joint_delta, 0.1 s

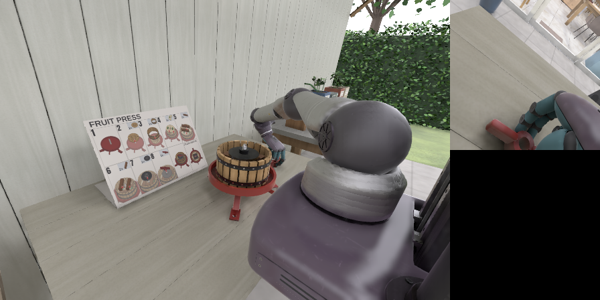R joints 53 93 39 23 116 -99 -36, 419 -496 784, 0 0 -100, -100 -1 0, 23, tips 15 27 124, 24 65 125, 6 65 125, -10 40 63, -21 39 57. Torso joints 717. Base. Camera 30 362 1233, 58 -70 -41, -75 -66 6

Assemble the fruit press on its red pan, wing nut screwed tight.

R514459504547500493503485t504536484i498482493m499482491r500500497l501500498 B500500500
